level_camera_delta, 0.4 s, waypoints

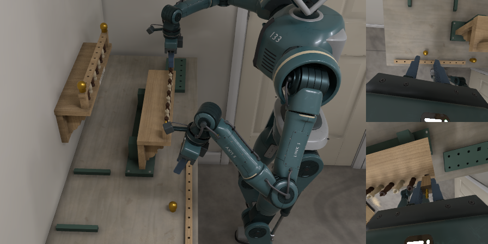R -32 879 1419, -1 100 0, 3 0 100, 21. L 6 870 841, -35 94 6, 20 1 98, 36. Base. Camera 1094, 1 64 77, 100 -2 0

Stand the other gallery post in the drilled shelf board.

R500517500500500500479 L500500500 B500500500
